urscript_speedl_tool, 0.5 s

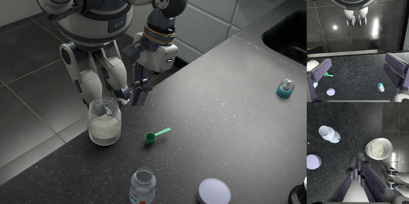R 12 486 502, -18 96 -21, -73 1 68, 0. L 65 364 905, 0 100 -1, 73 0 68, 120. Camera 655, 6 70 71, 100 -9 0

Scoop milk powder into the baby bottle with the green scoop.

speedl(in_tool([-0.147, -0.029, 0.097, -0.05, 0.94, 0.04]), a=5) # right
rq_move(141) # right
speedl(in_tool([0.000, 0.000, 0.000, 0.00, 0.00, 0.00]), a=5) # left
rq_move(0) # left
